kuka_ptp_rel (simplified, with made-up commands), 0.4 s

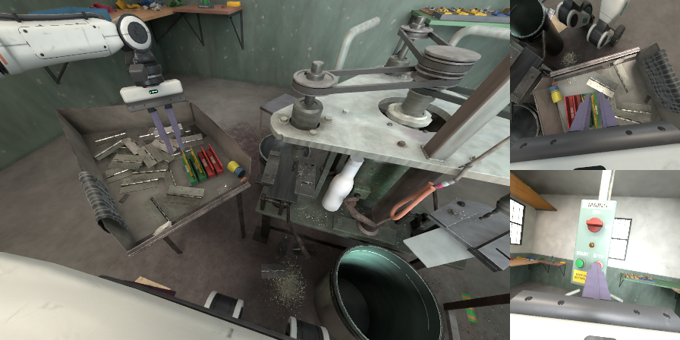R joints 146 77 -70 118 -103 68 -138, 395 -318 1295, 97 16 17, 16 -99 0, 0. L joints 114 54 -117 79 118 -93 -114, 469 343 741, -20 -16 -97, -69 72 2, 19. Torso joints 113. Head 15 48. Camera 146 20 1080, 65 17 -74, 26 -97 0

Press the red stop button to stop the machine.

R: PTP_REL {A1 0.25, A2 0.94, A3 0.44, A4 1.15, A5 0.50, A6 0.44, A7 0.23}
R: GRIP(40.0)
L: PTP_REL {A1 0.06, A2 0.05, A3 0.02, A4 0.11, A5 -0.02, A6 -0.02, A7 0.07}
